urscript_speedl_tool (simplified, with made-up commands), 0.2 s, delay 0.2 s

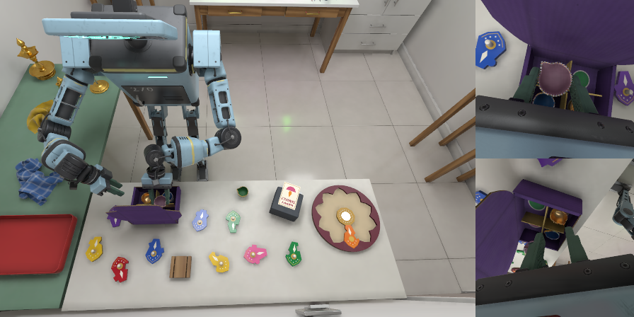R -448 938 364, 43 90 -4, -46 26 85, 34. L -290 982 332, 1 80 -59, -100 -1 -2, 49. Base. Camera 1096, 3 88 48, 100 -3 0

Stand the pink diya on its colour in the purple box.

right: speedl(in_tool([0.000, 0.000, 0.000, 0.00, 0.00, 0.00]), a=5)
right: rq_move(177)
left: speedl(in_tool([0.022, -0.012, 0.069, 0.00, 0.00, 0.00]), a=5)
left: rq_move(162)
set_base([0.000, 0.000, 0.00])
